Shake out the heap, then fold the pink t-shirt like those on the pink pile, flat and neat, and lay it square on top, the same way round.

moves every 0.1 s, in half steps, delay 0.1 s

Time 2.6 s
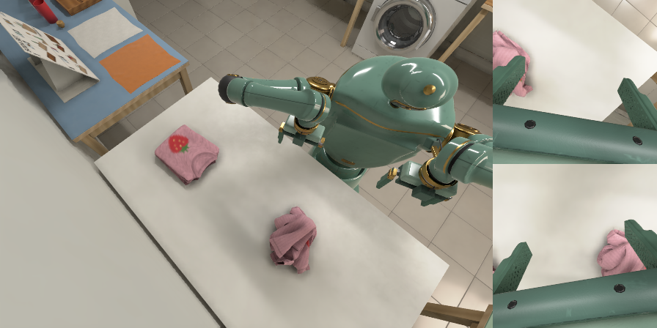C565 R544674348500600500590500457110e490647387 L610659299501600500590499457110e676623283

hold
B500500495
L502500501 B500500482
R499500502 B500500465
L498498503 B500500450
B500500440
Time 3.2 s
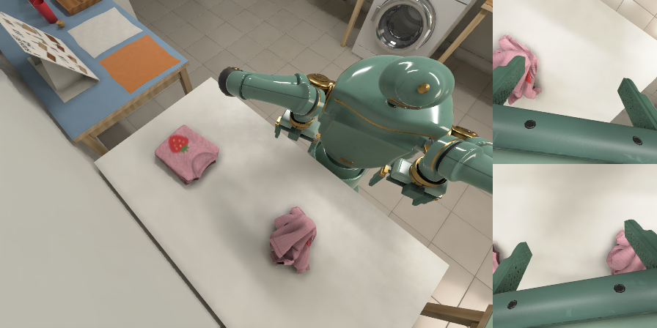C565 R539674357500600500586500449110e490647401 L600659302501600500586500449110e665623279

B500500435
R502498501 B500500435
B500500442
B500500453
B500500469
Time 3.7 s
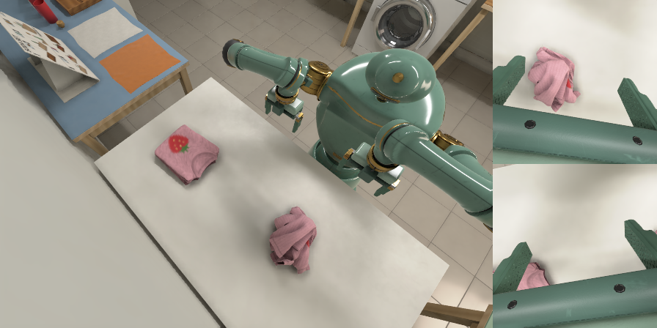C565 R531674378500600500572500431110e493647432 L579659311501600500573499431110e638623275

B500500486
hold
hold
L497508500500494500500
L493518500500486500494
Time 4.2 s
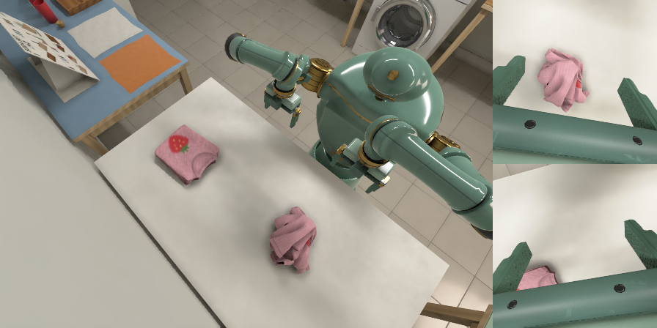C565 R531674380500600500571500429110e494647435 L577659313501600500571499430110e635623275

L488530496500476500500
L486536495500470500496
L484540495500468500500
L484540495500468500496
L484540495500468503500
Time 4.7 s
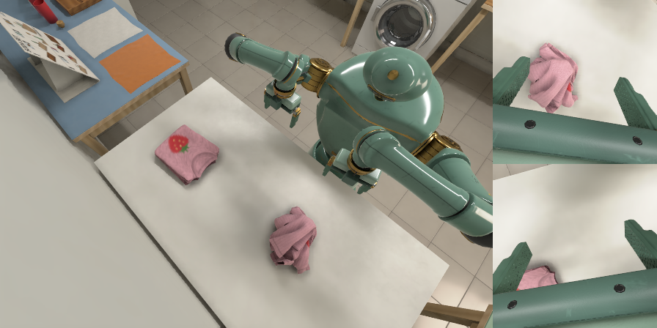C565 R531674380500600500571500429110e494647435 L573668311501600500586499450096e631628273

L484540495500468503496
L484542495500468500500
L482542497500468500496
L481540496500468500500
L484540495500468500496
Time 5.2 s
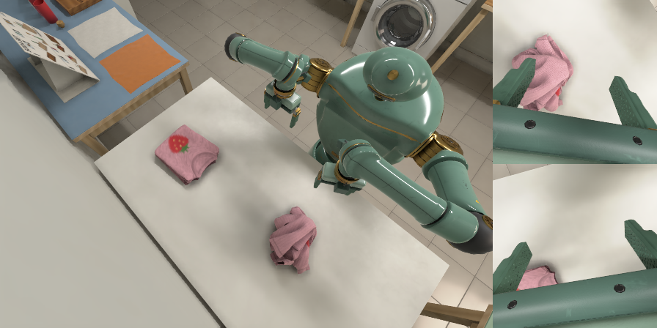C565 R531674380500600500571500429110e494647435 L568681310501600500598499481088e626637270

L485540494500468503500
L484540495500468503496
L484540495500468500500
L484540495500468500496
L482540494500468500500
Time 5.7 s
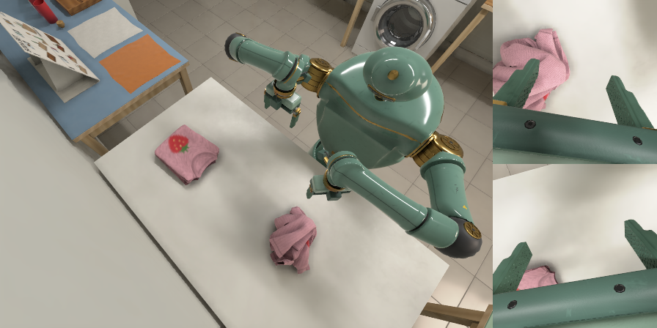C565 R531674380500600500571500429110e494647435 L564691308501600500600499509076e623643269

L482540494499468502496
L484542495499468502500
L484542495502468501496
L484540495502468501500
L484540495499468502496
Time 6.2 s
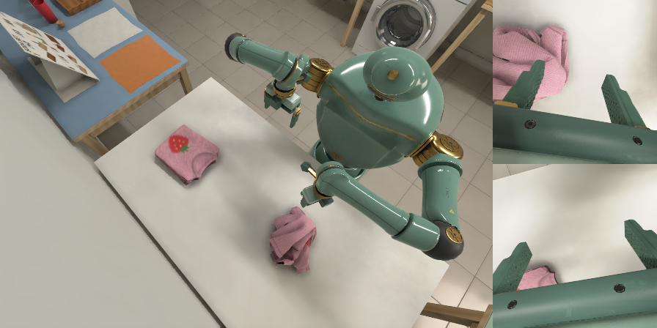C565 R531674380500600500571500429110e494647435 L559704306500600501591500541068e619652268

L484540495499468502500
L484538495500468500500
L486532495500474500500
L491522498500482500500
L496510499
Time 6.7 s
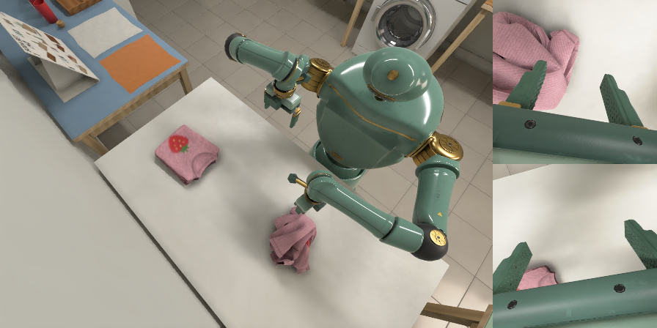C565 R531674380500600500571500429110e494647435 L555713305500600500578500562064e616658268

L500502500499498502503
L502500501
L502498501502500501495
hold
L500498500500500500500
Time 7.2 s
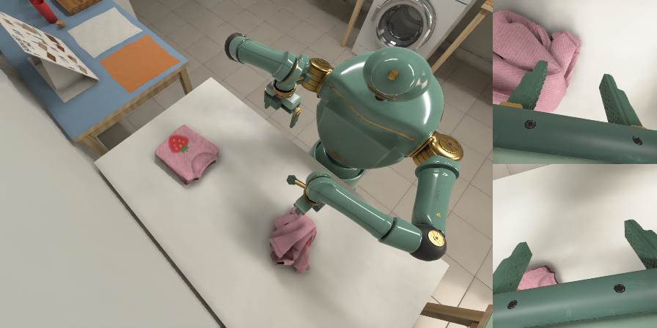C565 R531674380500600500571500429110e494647435 L555714305500600500577500564062e616659268

hold
hold
L502500501
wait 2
L493524502500500500495e490524503
L488552503500500500490
L485564504
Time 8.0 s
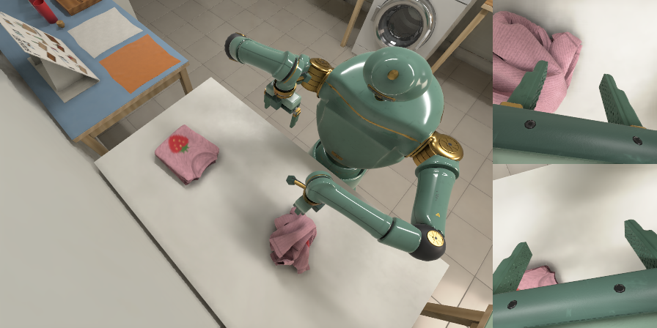C565 R531674380500600500571500429110e494646435 L554716305500600500577500564058e615661268

L488558503
L493534502
hold
L502500501
hold
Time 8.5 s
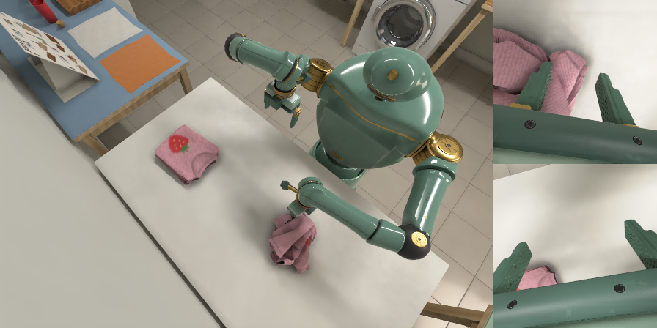C565 R531674380500600500571500429110e494646435 L551728306500600500577500564052e613669269

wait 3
L500498503
hold
hold
L500498500
hold
L502502501
